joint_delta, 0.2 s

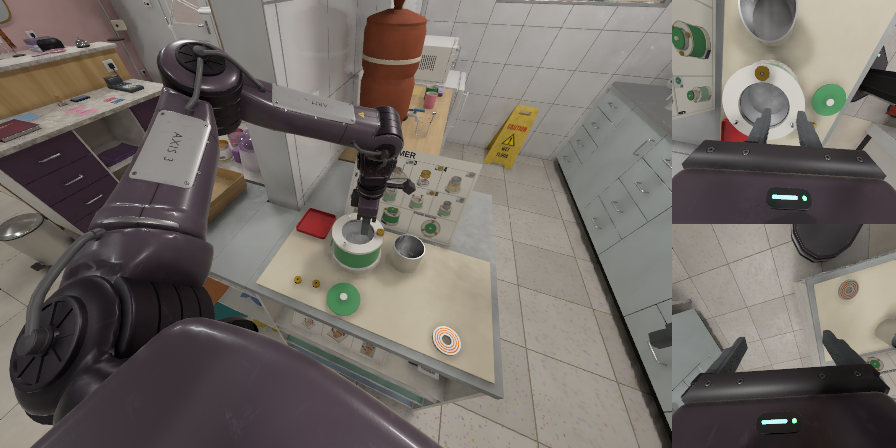R joints 148 54 -141 103 -84 29 126, 459 -353 336, 0 0 -100, 0 100 0, 110. L joints 115 35 -125 93 -69 19 -103, 525 210 207, 0 0 -100, -93 -37 0, 36. Torso joints 840. Base. Head 34 48. Camera 122 43 689, 56 37 -74, 55 -83 0

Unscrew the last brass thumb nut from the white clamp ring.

R500501500501500500500500 L487433472420536537270500 B500500500
